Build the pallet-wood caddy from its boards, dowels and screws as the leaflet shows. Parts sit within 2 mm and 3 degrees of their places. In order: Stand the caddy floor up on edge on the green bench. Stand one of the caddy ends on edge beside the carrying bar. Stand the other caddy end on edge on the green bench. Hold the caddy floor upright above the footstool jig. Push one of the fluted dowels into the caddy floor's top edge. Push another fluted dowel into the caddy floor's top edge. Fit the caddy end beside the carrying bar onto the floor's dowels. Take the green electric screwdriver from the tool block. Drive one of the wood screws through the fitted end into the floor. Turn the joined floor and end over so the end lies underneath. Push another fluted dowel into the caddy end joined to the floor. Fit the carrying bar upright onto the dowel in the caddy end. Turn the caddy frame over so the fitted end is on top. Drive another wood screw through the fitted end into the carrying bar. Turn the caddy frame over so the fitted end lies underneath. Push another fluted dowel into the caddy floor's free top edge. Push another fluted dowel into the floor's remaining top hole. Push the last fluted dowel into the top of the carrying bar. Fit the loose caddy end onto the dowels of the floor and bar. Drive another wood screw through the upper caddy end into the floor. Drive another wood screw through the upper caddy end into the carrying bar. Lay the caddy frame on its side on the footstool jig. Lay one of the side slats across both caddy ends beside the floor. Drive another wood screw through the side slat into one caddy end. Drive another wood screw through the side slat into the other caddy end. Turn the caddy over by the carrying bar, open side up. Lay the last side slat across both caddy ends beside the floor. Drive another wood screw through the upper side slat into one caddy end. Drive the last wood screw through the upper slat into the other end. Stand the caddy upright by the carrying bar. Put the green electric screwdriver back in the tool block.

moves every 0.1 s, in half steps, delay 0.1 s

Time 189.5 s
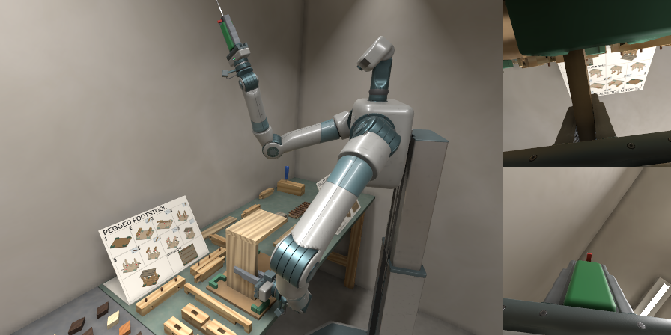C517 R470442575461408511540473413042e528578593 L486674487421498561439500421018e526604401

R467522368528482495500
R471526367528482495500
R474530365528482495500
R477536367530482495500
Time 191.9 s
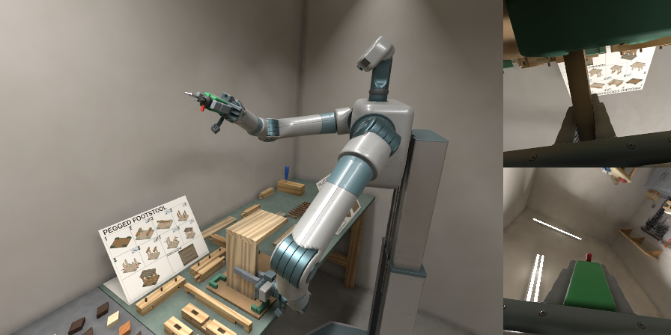C517 R467515455476482405588538471042e522558590 L486673487421499561439499421018e526604402

R535600464546488492500
R533598473546488492500
R534594481546488492500
R534590487544490493500
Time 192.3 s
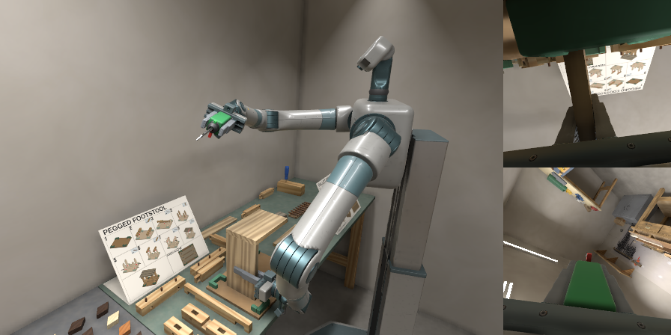C517 R472536448484512402591539490042e520544589 L486674487421498561439499421018e526604402

R534588494544492493500
R534586500544492493500
R533582506546492492500
R533580513546492492500
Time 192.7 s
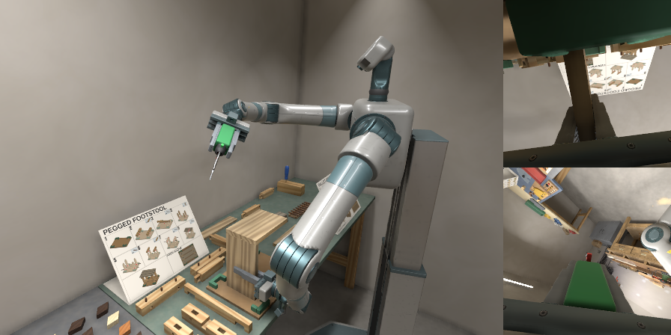C517 R478551447490538408593536505042e520535586 L486674487421498561439499421018e526604402

R531578520546494494500
R529574526546496494500
R529568531547496496500
R528564537547496496500
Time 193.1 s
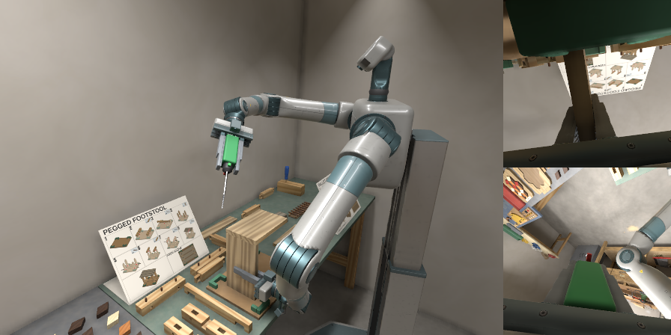C517 R482564450494559419594530515042e520528583 L486674487421499561439499421018e526604402

R528560542547496496500
R525556547547496496500
R524550549547498496500
R522544556547498496500
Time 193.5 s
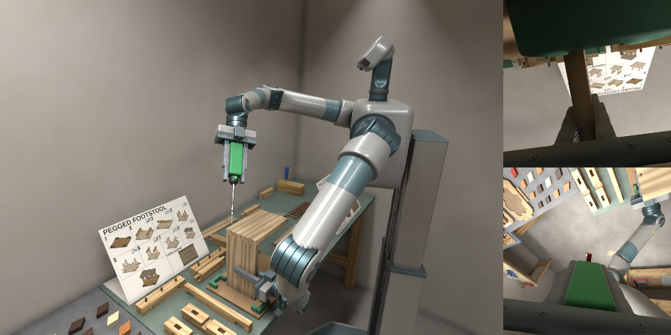C517 R486575457498579439594522525042e522519577 L486674487421498561439499421018e526604402

R522540558547500496500
R520534563546500498500
R518532565546500498500
R518526570546500498500
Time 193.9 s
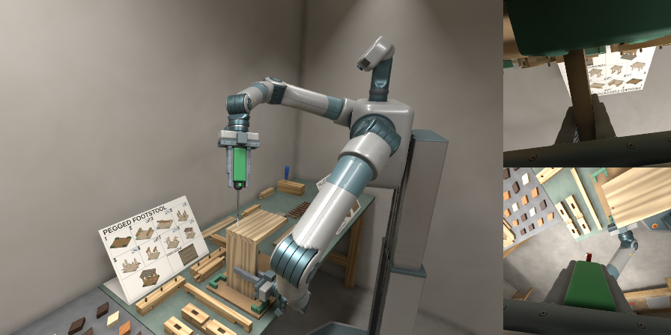C517 R489583467500593462595512530042e523512571 L486674487421498561439499421018e526604402

R516520570546500498500
R514516571544500501500
R512518565540502502500
R510530551532502501500
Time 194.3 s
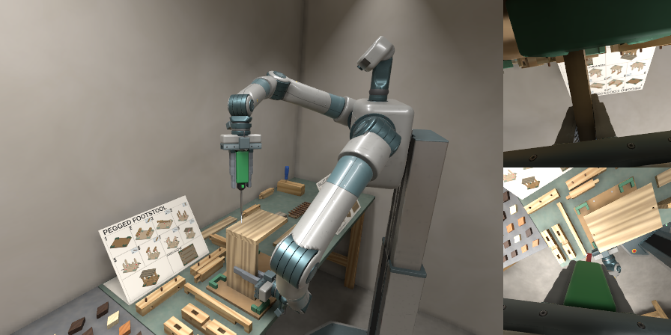C517 R491587480500600491595503532042e526505563 L486674487421498561439499421018e526604402

R509540535521500500500
R506540519
R503532510504500501500
R503516503
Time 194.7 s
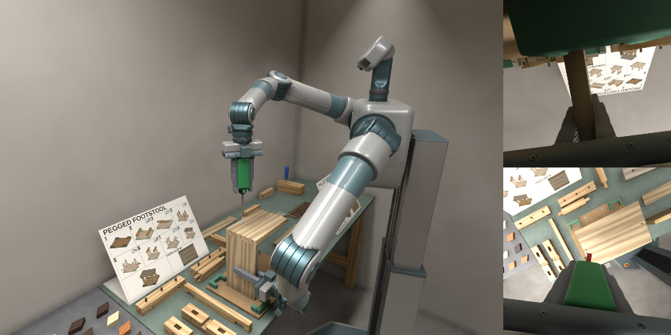C517 R491594484500600500595500532042e526506560 L486674487421498561439499421018e526604402

hold
R504498501
hold
hold
hold
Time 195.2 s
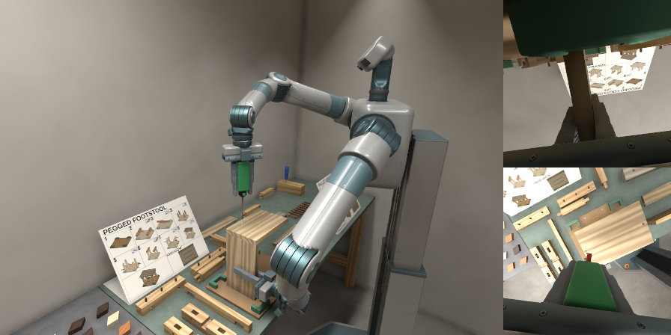C517 R491596484500600501595500532042e526507559 L486674487421498561439499421018e526604402

hold
hold
R501496502
hold
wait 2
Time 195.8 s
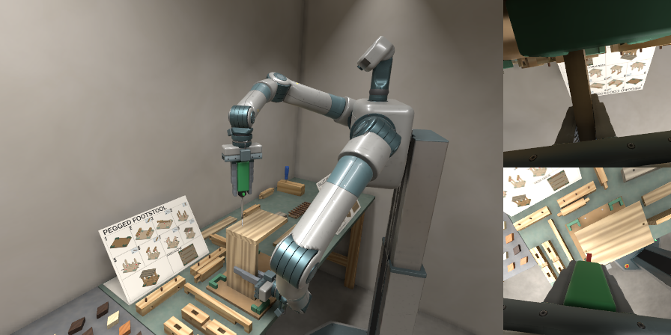C517 R491596484500600501595500532042e526508559 L486674487421498561439499421018e526604402

R505500503
R504506501
R503518501
R502526499
R502528499
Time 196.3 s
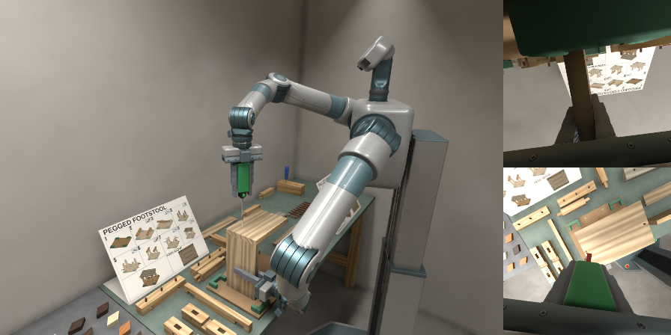C517 R491597484500600501595500532042e525509559 L486674487421498561439499421018e526604402

R502524499
R503520501
R503516501
R503514503
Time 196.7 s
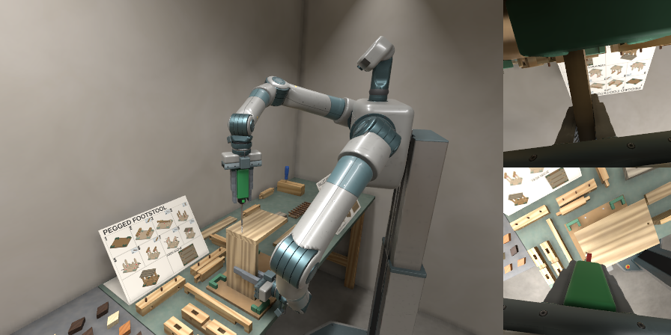C517 R491603484500600501595500532042e524512559 L486674487421498561439499421018e526604402

R505514503
R505516503
R504516501
R503512501
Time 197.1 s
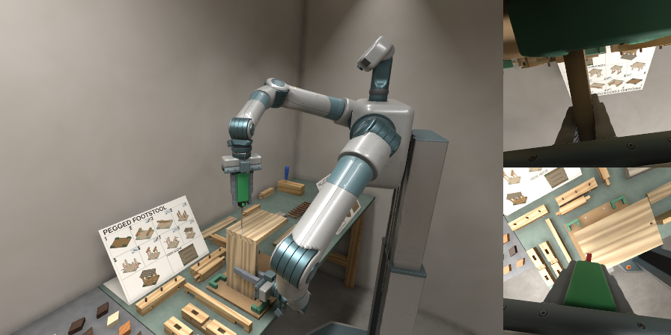C517 R491606484500600501595500532042e524514558 L486674487421498561439499421018e526604402

R503506501
R503502501
hold
hold
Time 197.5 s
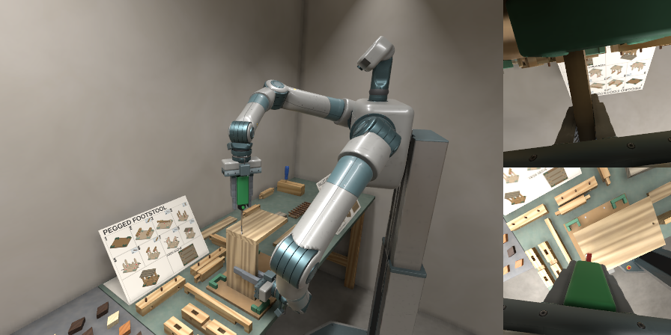C517 R491608484500600501595500532042e524515558 L486674487421498561439499421018e526604402

hold
R503500503
R503506503
R503512503
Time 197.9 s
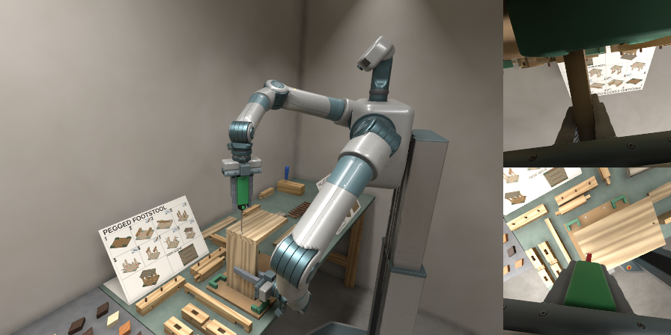C517 R491608484500600501595500532042e524515558 L486674487421498561439499421018e526604402

R505516503
hold
R504518501
R503518501
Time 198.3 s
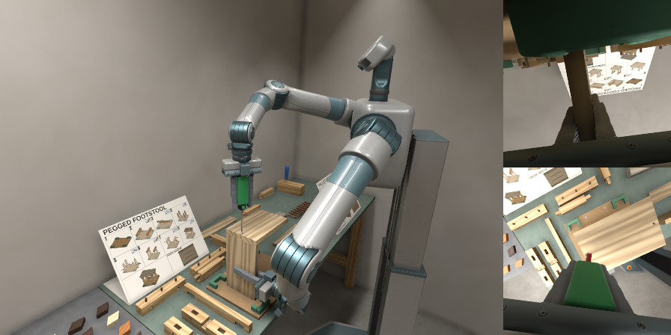C517 R491608484500600501595500532042e524515558 L486674487421499561439499421018e526604402

hold
R503518503
R503518503
R503518503
